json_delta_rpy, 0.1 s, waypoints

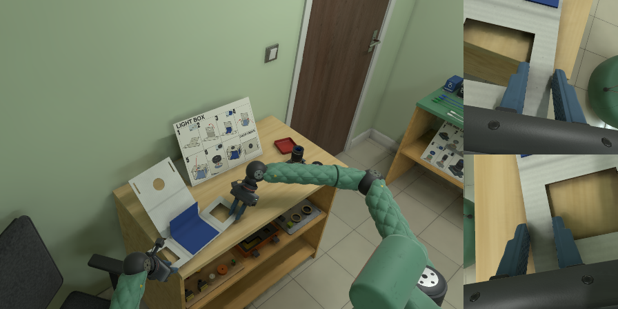R 749 -2 29, -15 56 -82, 97 25 0, 27. L 658 338 33, 16 -62 -76, -97 -26 0, 27. Base. Camera -107 644 1285, 62 -44 -65, -55 -84 5

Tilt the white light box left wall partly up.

{"right": {"position": {"x": -2.8, "y": 9.7, "z": 18.7}, "rotation": {"roll": -12.2, "pitch": -2.8, "yaw": 0.7}, "grip": 0.18}, "left": {"position": {"x": 2.9, "y": -11.0, "z": 17.4}, "rotation": {"roll": 12.0, "pitch": 3.2, "yaw": 0.1}, "grip": 0.18}, "base": {"forward": -0.1, "left": 0.0, "turn_left": 0.0}}
